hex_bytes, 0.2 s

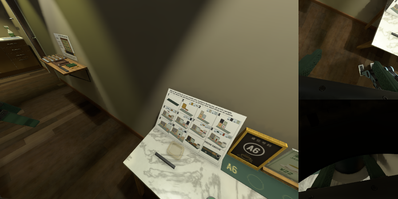R 849 473 36, -3 100 -3, 80 0 -61, 59. L -388 240 225, 19 91 37, 89 0 -45, 110. Base. Camera 633, 0 62 79, 100 0 0

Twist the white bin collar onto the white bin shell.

7F3809812800800800635800800800800800800000800800800
